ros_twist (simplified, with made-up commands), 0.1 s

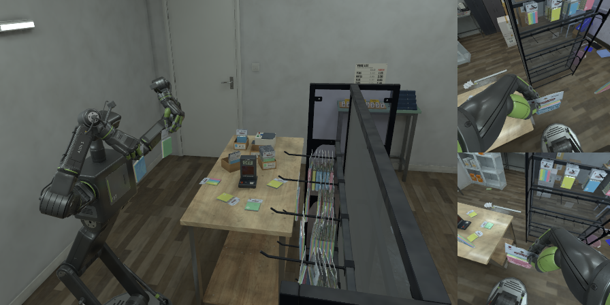R 317 -147 556, -12 47 -87, 99 0 -13, 0, tips 15 39 124, 23 50 126, 6 51 125, -10 43 56, -22 42 51. L 315 153 551, -13 -46 -88, -99 -1 15, 0, tips 16 -40 124, 24 -51 126, 6 -53 125, -10 -43 56, -22 -42 51. Base. Camera 1048 -1190 1091, -29 87 -40, 95 30 -4

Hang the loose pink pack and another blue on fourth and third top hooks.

right_twist: {linear: {x: -0.003, y: 0.009, z: 0.001}, angular: {x: 0.00, y: 0.00, z: 0.00}}
right_gripper: {position: 0.000}
right_thumb: {thumb_x: 0.000, thumb_y: 0.000, thumb_z: 0.000}
right_index: {index_x: 0.000, index_y: 0.000, index_z: 0.000}
right_middle: {middle_x: 0.000, middle_y: 0.000, middle_z: 0.000}
right_ring: {ring_x: 0.000, ring_y: 0.000, ring_z: 0.000}
right_little: {little_x: 0.000, little_y: 0.000, little_z: 0.000}
left_twist: {linear: {x: -0.003, y: 0.008, z: 0.000}, angular: {x: 0.00, y: 0.00, z: 0.00}}
left_gripper: {position: 0.000}
left_thumb: {thumb_x: 0.000, thumb_y: 0.000, thumb_z: 0.000}
left_index: {index_x: 0.000, index_y: 0.000, index_z: 0.000}
left_middle: {middle_x: 0.000, middle_y: 0.000, middle_z: 0.000}
left_ring: {ring_x: 0.000, ring_y: 0.000, ring_z: 0.000}
left_little: {little_x: 0.000, little_y: 0.000, little_z: 0.000}
cmd_vel: {linear: {x: 0.137, y: -0.170}, angular: {z: 0.02}}
